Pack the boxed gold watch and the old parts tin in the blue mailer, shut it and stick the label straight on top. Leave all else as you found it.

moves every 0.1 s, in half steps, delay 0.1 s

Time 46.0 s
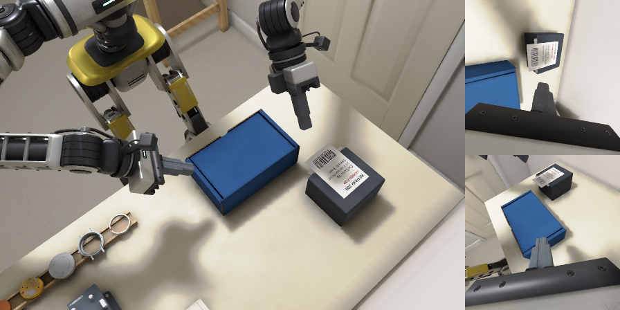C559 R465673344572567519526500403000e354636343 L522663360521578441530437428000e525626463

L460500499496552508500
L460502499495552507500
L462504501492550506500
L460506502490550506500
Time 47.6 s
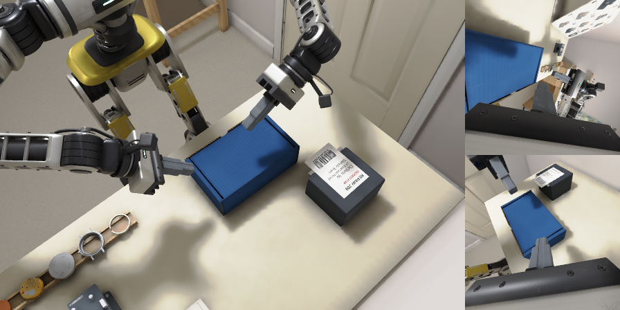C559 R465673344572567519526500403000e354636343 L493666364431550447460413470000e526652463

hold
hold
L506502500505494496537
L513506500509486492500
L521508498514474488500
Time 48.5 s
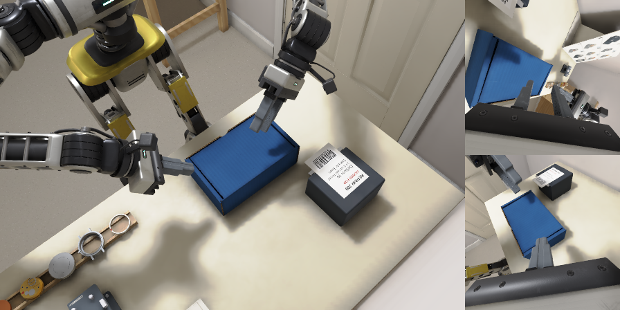C559 R465673344572567519526500403000e354636343 L501668363455566440463425445037e527645467

L536508499512456490500e503462513
L534508500509456492500
L534506500506456492500
L534508500505456493500
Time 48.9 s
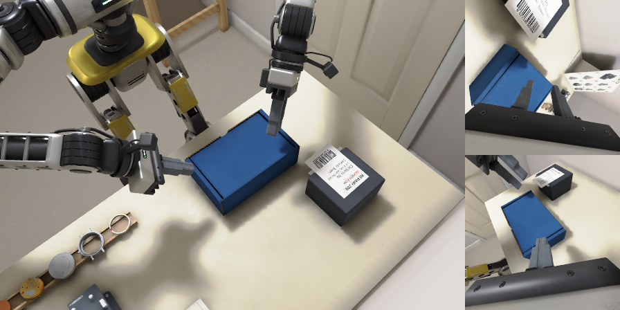C559 R465673344572567519526500403000e354636343 L508670363482574435479433429037e528637470

L533508501503456495500
L530508501500456497500
L531506500499456498500
L533510501497456497500
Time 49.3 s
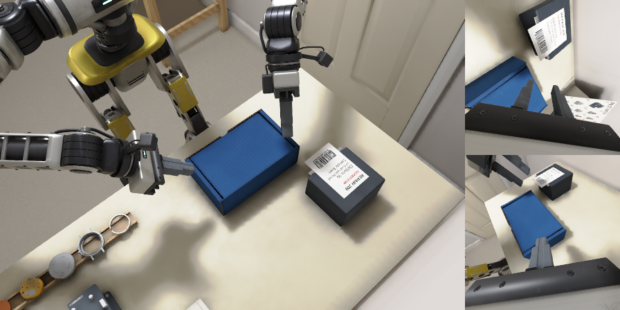C559 R465673344572567519526500403000e354636343 L515672363506575434501434425037e528634470

L531510503495456497500
L529512504490454498500
L529514504489454499500
L528518502486456499500e495506481
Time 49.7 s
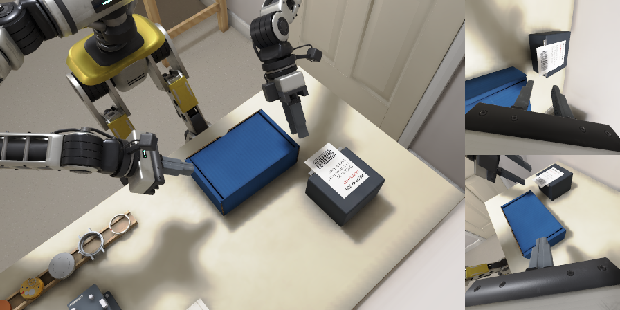C559 R465673344572567519526500403000e354636343 L522674364527572436522431431037e528634468

L528520500486458499500
L528522492487468497500
L525526487492480499500
L524526482497490500500
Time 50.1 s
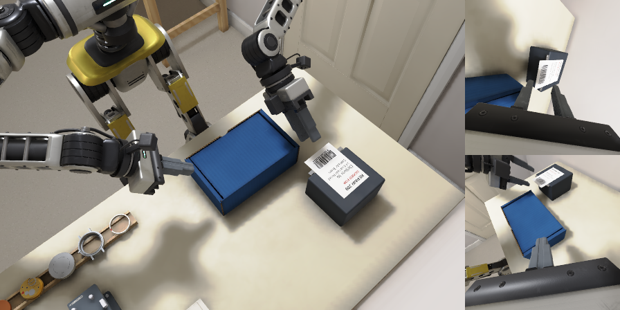C559 R465673344572567519526500403000e354636343 L528679363548565441540424449037e526637464

L519524479
L516522481
L513520484
L509512489
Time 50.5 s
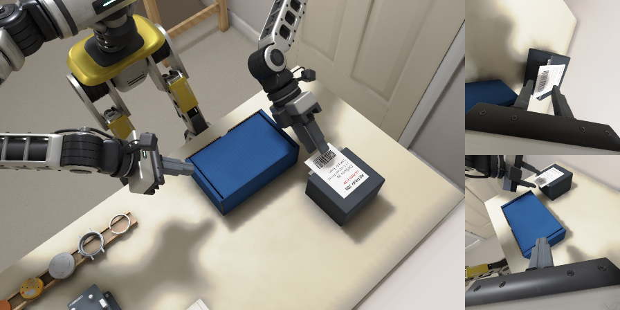C559 R465673344572567519526500403000e354636343 L532684358549565442541424450037e525640460

L506506492
hold
hold
hold
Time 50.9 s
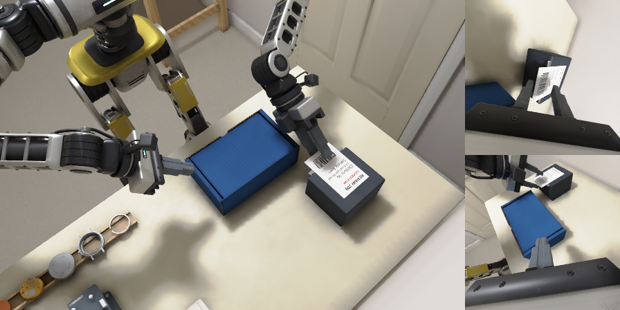C559 R465673344572567519526500403000e354636343 L534685357549565442541424450037e525641458

L500502500497500500463
hold
L500500500500500500500
hold
hold
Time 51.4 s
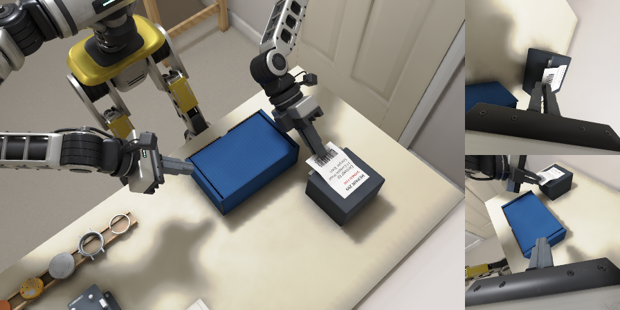C559 R465673345572567519526500403000e354636343 L533685357549564441541423451006e525641459

hold
L498512501
L497510503
L495502504
